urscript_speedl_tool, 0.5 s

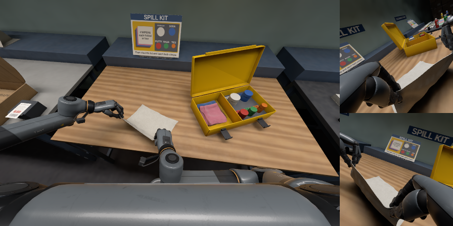R -65 537 217, -34 90 26, 12 -23 97, 0, tips 16 38 125, 24 51 125, 6 50 126, -14 43 56. L -279 534 352, 35 93 -4, -74 25 -63, 0, tips 15 -41 124, 24 -52 125, 6 -51 124, -14 -43 56. Base. Head 0 55. Camera 655, 0 82 57, 100 0 0

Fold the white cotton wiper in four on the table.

speedl(in_tool([-0.007, 0.014, -0.001, 0.03, -0.01, 0.03]), a=5) # right
rq_move(255) # right
set_thumb([0.000, 0.000, 0.000]) # right
set_index([0.000, 0.000, 0.000]) # right
set_middle([0.000, 0.000, 0.000]) # right
set_ring([0.000, 0.000, 0.000]) # right
speedl(in_tool([-0.006, -0.014, -0.001, -0.03, 0.00, -0.03]), a=5) # left
rq_move(255) # left
set_thumb([0.000, 0.000, 0.000]) # left
set_index([0.000, 0.000, 0.000]) # left
set_middle([0.000, 0.000, 0.000]) # left
set_ring([0.000, 0.000, 0.000]) # left
set_base([0.000, 0.000, 0.000])
set_head([0.00, 0.00])
